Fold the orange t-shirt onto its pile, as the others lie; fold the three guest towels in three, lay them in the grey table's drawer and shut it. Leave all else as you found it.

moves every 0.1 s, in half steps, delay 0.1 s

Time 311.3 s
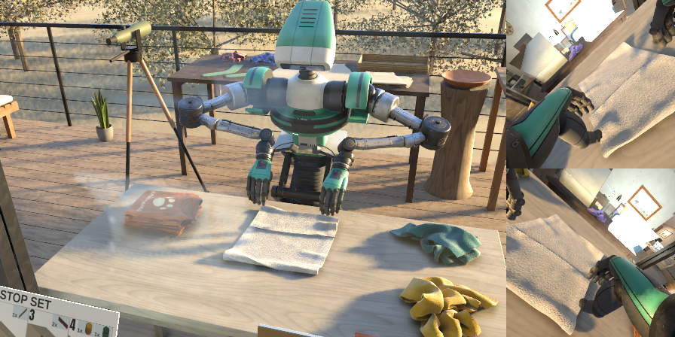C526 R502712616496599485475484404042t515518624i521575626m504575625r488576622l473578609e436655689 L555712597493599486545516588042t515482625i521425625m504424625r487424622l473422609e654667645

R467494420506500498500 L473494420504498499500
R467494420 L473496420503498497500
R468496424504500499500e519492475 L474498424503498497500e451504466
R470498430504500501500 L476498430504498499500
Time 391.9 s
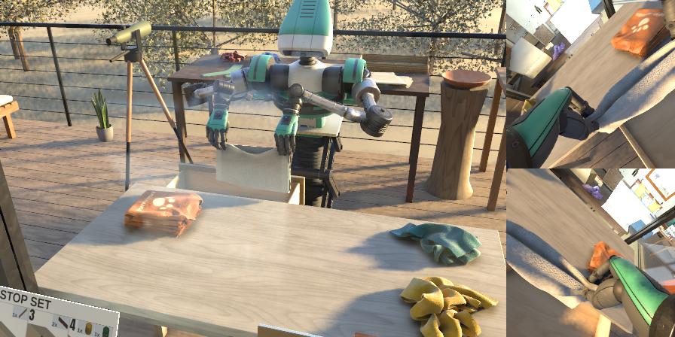C526 R464685675502600506476506403004t517535625i521553626m505555625r487549622l472549609e431660769 L519684657503600506541494591003t515466625i522448626m504447625r487451623l472451609e607665674

R462510533504500501500 L466510532504500499500
R467510529504500499500 L469512527
R470510524504500499500 L470512524504500499500
R471510522504500499500 L474510523
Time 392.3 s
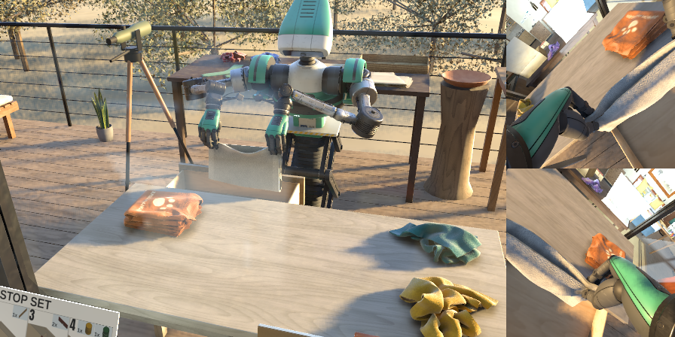C526 R457687681502600508476508403004t517535625i521553626m505555625r487549622l472549609e430658776 L513686663503600507540492591003t515466625i522448626m504447625r487451623l472451609e601666675

R474508519504500499500 L477508520
R478506517 L480506517502500499500
R481504514 L483506514
R487504511502500499500 L487504511e489488499
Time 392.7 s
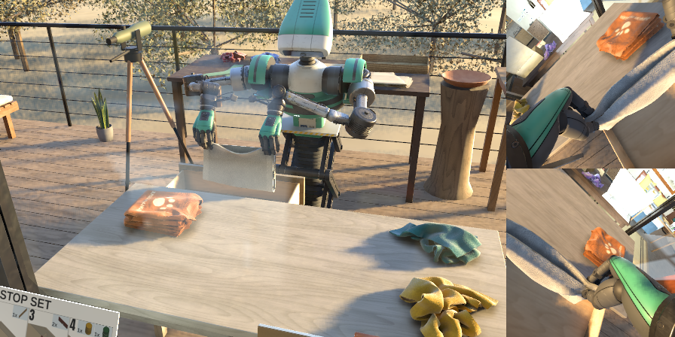C526 R451689685503599510476511403004t517535625i521553626m505555625r487549622l472549609e429655784 L507688668504599510540489591003t515466625i522448626m504447625r487451623l472451609e595667676

R490504507 L490504507e494482496
R493502504 L495500504502500499500
hold
hold
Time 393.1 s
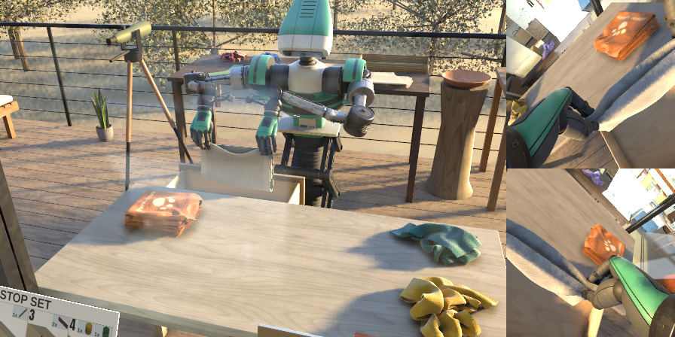C526 R449690687503599511476512404004t517535625i521553626m505555625r487549622l472549609e429654785 L505689669505599510540489591003t515466625i522448626m504447625r487451623l472451609e594664675

hold
hold
hold
hold
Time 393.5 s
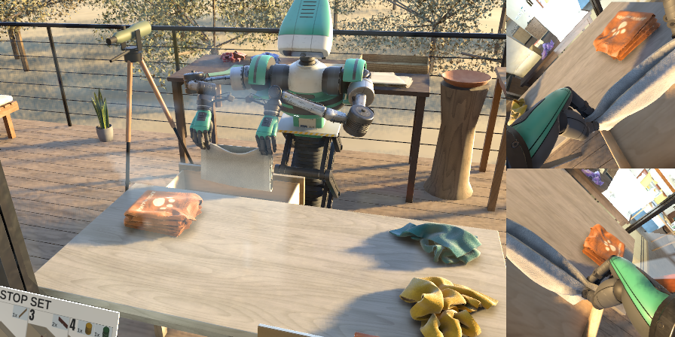C526 R449689687503599511476511404004t517535625i521553626m505555625r487549622l472549609e429654785 L505689669505599510540489591003t515466625i522448626m504447625r487451623l472451609e594664675

hold
hold
hold
hold
